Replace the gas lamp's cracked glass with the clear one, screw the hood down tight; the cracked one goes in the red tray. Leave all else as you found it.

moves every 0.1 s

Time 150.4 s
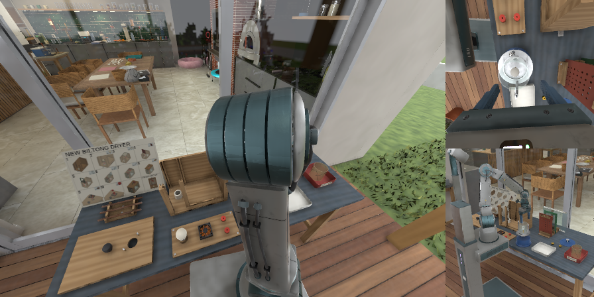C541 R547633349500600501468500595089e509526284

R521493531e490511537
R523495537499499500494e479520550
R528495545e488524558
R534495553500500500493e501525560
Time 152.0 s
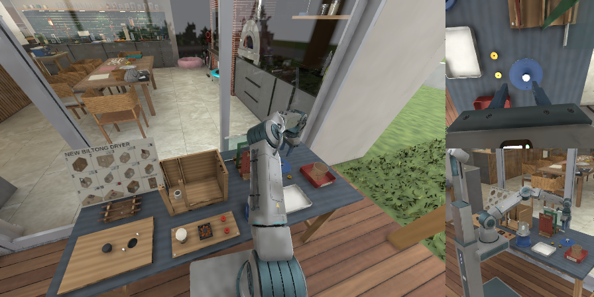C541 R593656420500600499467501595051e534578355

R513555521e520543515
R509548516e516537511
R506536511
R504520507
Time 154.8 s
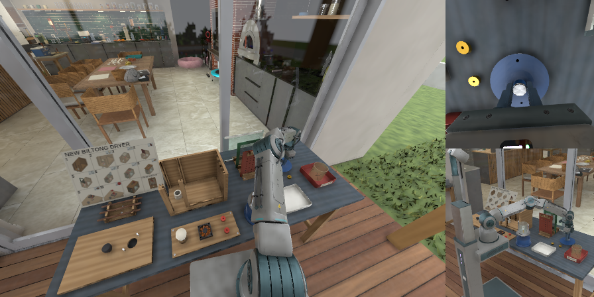C541 R596680425500600500467500594029e543597360

R494448491e484467493
R492439487e481460490
R489438484
R488440480
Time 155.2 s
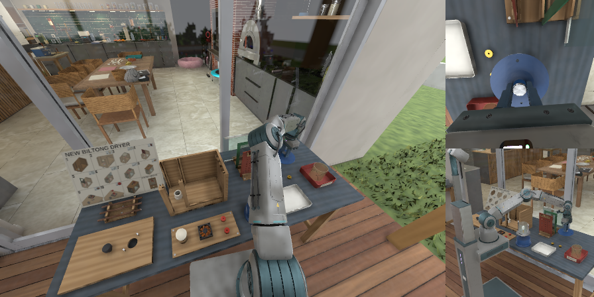C541 R593656420500600500467500594029e536582356

R485442477
R483443474
R482444472
R480448468e474462471
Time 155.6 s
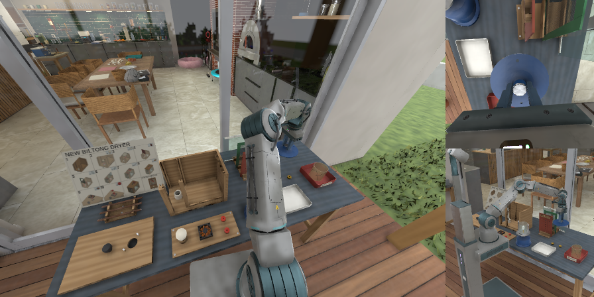C541 R586633409500600501467499594029e527564347

R476456463499501500500
R471474456
R468490449
R466502446
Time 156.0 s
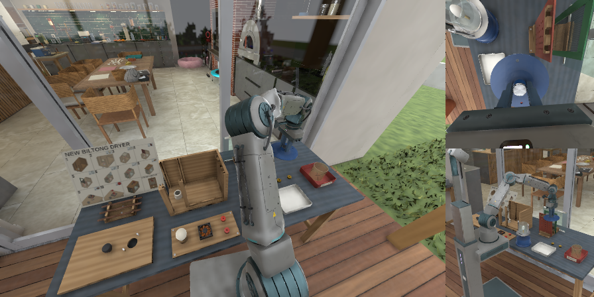C541 R574624390500600500468500595029e515548332

R464505445
R465506445e476472449
R465506445500500499500
R465506446
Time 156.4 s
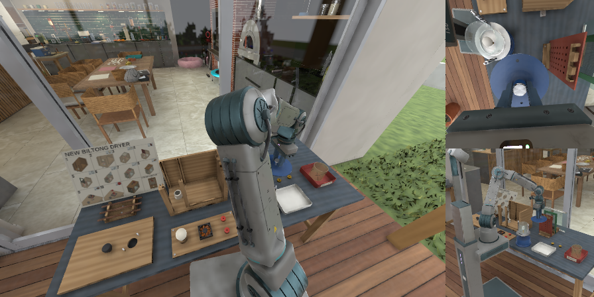C541 R559627368500600501468499595029e506536310

R465505446
R469505451
R472505456499501500500e484493458
R478504465e471502472
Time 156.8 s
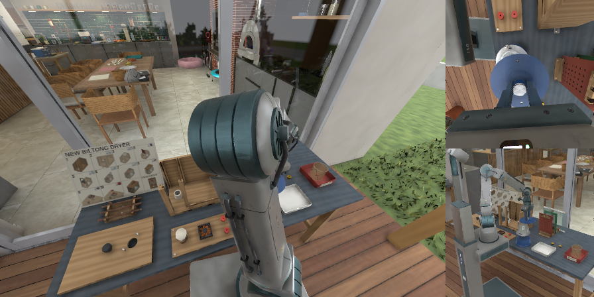C541 R547629349500600500468500595029e503528288

R482502474e472506479
R490501484500500500500e484504486
R497500493
R499499499
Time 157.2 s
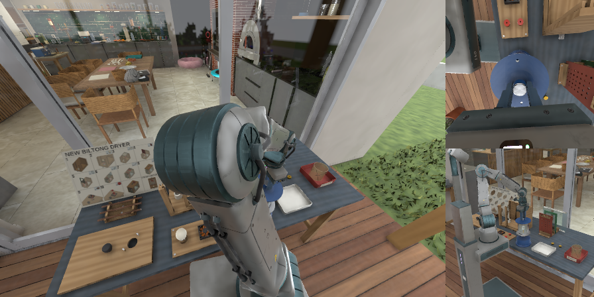C541 R543630343500600500468500595029e496530282

hold
hold
R500504500
R500509500500499500500
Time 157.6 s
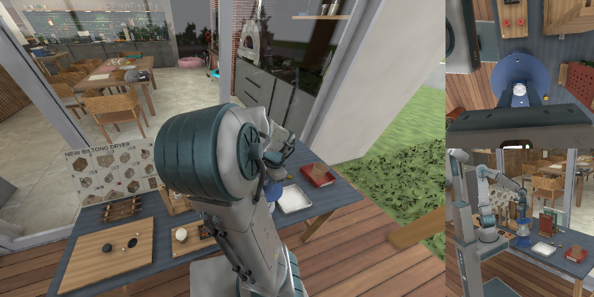C541 R543631343500600500468500595029e496530282

R501512500
R501512500
R500511500
R500510500
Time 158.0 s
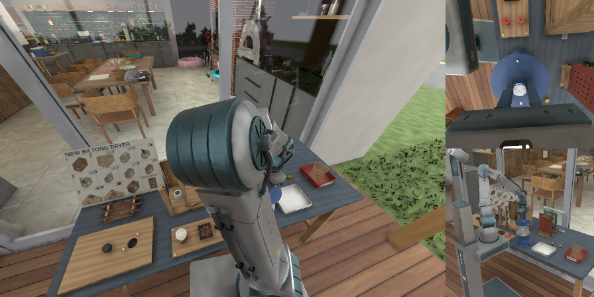C541 R543636343500600500468500595029e498529284

R500507500
hold
hold
R500501500500500500517
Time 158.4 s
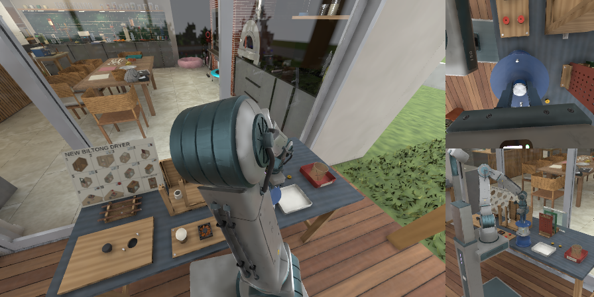C541 R543637343500600500468500595029e499529285

hold
hold
hold
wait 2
R500490500500499500500
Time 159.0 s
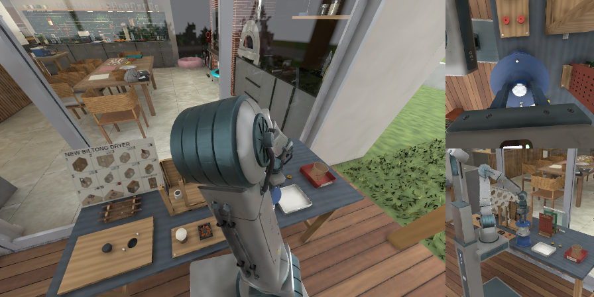C541 R543637343500600500468500595046e499529285

R502481503500495500500
R510480513500486500500
R520487525500476500500
R527492532500472500500e538494521
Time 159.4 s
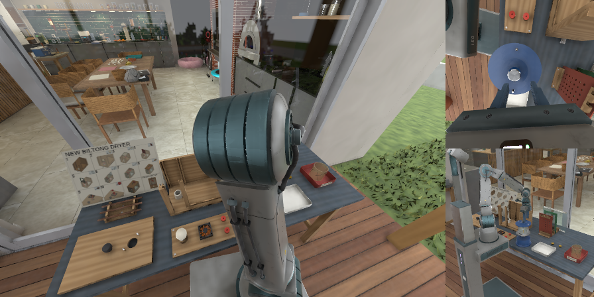C541 R549630350500600500446500584046e505527285

R526496531500474500500e518503532
R523499529500477500500e499511540
R524502530500477499497e492516545
R530508535500471499497e498520552
